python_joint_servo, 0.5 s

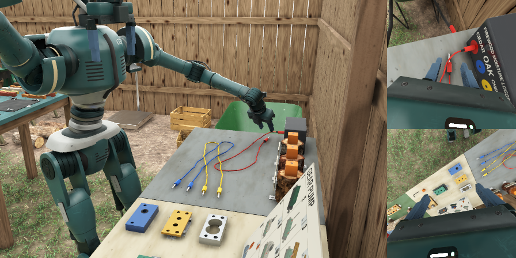R joints 142 44 -106 101 -50 104 -123, 371 -198 501, 0 0 -100, 0 100 0, 110. L joints 34 61 -44 72 -147 75 92, 464 616 70, 10 57 -82, 99 -17 0, 46. Torso joints 468. Base. Camera 1039 -828 626, -53 78 -35, 83 56 -1
right.servo_j([2.479, 0.769, -1.855, 1.766, -0.873, 1.810, -2.153])
right.gripper.move(0.110)
left.servo_j([0.592, 1.063, -0.771, 1.249, -2.567, 1.314, 1.605])
left.gripper.move(0.046)
torso.move(0.468)
base.move(0.000, 0.000, 0.000)

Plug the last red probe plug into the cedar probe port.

left.servo_j([0.632, 0.997, -0.768, 1.189, -2.600, 1.417, 1.712])
